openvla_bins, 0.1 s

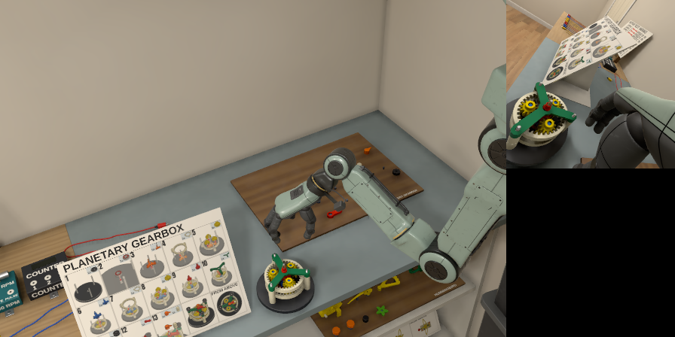R 108 183 1580, 4 77 64, -100 6 0, 63, tips 20 15 149, 31 98 150, 8 97 150, -13 49 79. Base. Camera 1271, -8 -77 -64

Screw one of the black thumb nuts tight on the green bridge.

128 117 143 127 123 124 100 128 130 128 128 125 128 128 125 128 128 128 128 128 128 128
